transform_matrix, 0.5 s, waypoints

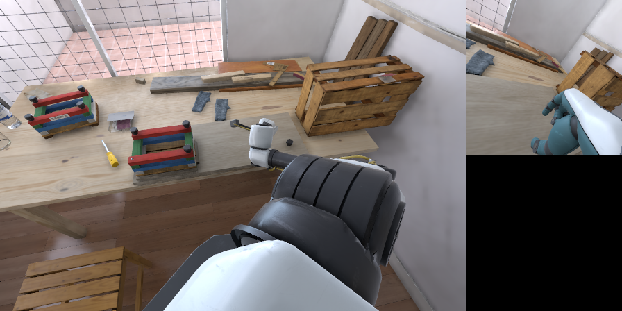R 316 -581 136, 17 -16 -97, 24 -95 20, 28, tips 15 17 124, 15 77 125, 6 43 74, -10 40 66, -21 39 60. Base. Head -51 54. Camera 36 -63 793, 38 -45 -81, -77 -64 0
matrix: 0.956 0.241 0.167 0.316 0.268 -0.950 -0.162 -0.581 0.119 0.200 -0.973 0.136; gripper: 0.028; thumb: 0.015 0.017 0.124; index: 0.015 0.077 0.125; middle: 0.006 0.043 0.074; ring: -0.010 0.040 0.066; little: -0.021 0.039 0.060
base: 0.000 0.000 0.000
head: -0.882 0.939

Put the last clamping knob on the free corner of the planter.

matrix: 0.984 0.178 -0.001 0.222 0.178 -0.984 -0.001 -0.714 -0.002 0.001 -1.000 0.093; thumb: 0.015 0.017 0.125; index: 0.015 0.077 0.126; little: -0.021 0.039 0.059
